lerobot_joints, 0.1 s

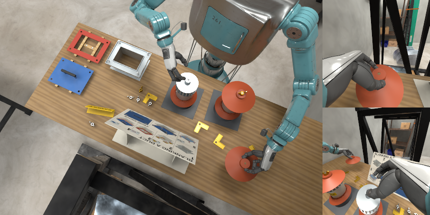R joints 43 30 -34 128 61 -79 57, 388 -23 341, -25 59 -77, 92 38 -1, 48, tips 15 15 125, 21 79 126, 5 78 125. L joints 6 40 9 104 36 -57 59, 519 422 203, 43 -45 -78, -73 -68 0, 24, tips 15 -20 124, 16 -73 125, 6 -45 62. Torso joints 404. Base. Camera 786 151 1251, -22 -16 -96, -61 80 1
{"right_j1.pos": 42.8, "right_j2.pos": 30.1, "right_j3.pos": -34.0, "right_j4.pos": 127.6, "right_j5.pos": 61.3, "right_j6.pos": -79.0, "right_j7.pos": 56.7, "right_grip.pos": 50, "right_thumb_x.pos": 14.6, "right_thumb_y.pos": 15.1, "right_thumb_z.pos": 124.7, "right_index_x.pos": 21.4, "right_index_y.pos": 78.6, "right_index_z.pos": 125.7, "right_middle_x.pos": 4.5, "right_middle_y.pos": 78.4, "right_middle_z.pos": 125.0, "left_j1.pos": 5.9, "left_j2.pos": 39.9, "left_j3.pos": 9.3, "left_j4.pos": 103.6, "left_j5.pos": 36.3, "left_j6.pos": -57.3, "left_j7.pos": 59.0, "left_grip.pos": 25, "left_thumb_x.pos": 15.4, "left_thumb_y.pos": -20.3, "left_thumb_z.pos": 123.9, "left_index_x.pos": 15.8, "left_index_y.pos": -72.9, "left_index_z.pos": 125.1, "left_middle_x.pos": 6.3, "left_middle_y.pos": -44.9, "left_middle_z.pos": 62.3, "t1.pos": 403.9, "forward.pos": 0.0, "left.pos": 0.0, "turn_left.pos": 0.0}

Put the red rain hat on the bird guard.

{"right_j1.pos": 42.8, "right_j2.pos": 30.1, "right_j3.pos": -34.0, "right_j4.pos": 127.7, "right_j5.pos": 61.2, "right_j6.pos": -79.0, "right_j7.pos": 56.7, "right_grip.pos": 50, "right_thumb_x.pos": 14.7, "right_thumb_y.pos": 15.1, "right_thumb_z.pos": 124.8, "right_index_x.pos": 21.4, "right_index_y.pos": 78.6, "right_index_z.pos": 125.7, "right_middle_x.pos": 4.6, "right_middle_y.pos": 78.4, "right_middle_z.pos": 124.9, "left_j1.pos": 4.1, "left_j2.pos": 43.6, "left_j3.pos": 14.7, "left_j4.pos": 112.9, "left_j5.pos": 39.4, "left_j6.pos": -65.8, "left_j7.pos": 63.1, "left_grip.pos": 9, "left_thumb_x.pos": 17.0, "left_thumb_y.pos": -36.9, "left_thumb_z.pos": 120.1, "left_index_x.pos": 17.5, "left_index_y.pos": -56.1, "left_index_z.pos": 121.1, "left_middle_x.pos": 6.3, "left_middle_y.pos": -45.0, "left_middle_z.pos": 62.2, "t1.pos": 403.9, "forward.pos": 0.0, "left.pos": 0.0, "turn_left.pos": 0.0}
